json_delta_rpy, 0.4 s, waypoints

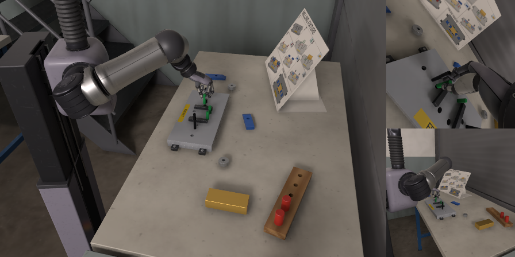R 422 199 954, 1 0 -100, 99 -10 1, 3, tips 13 32 105, 20 47 106, 6 49 106, -8 36 47. Base. Camera 386 -980 1700, -1 79 -61, 100 -2 -4

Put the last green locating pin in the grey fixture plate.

{"arm": {"position": {"x": 1.6, "y": -1.4, "z": -11.8}, "rotation": {"roll": -0.5, "pitch": -0.4, "yaw": 0.0}, "grip": 0.01, "thumb": {"thumb_x": 0.2, "thumb_y": 13.7, "thumb_z": -4.4}, "index": {"index_x": -1.2, "index_y": -5.0, "index_z": -1.7}, "middle": {"middle_x": -0.7, "middle_y": -10.1, "middle_z": -4.5}, "ring": {"ring_x": 0.0, "ring_y": -0.4, "ring_z": 0.3}}, "base": {"forward": -0.2, "left": 0.2, "turn_left": 0.0}}
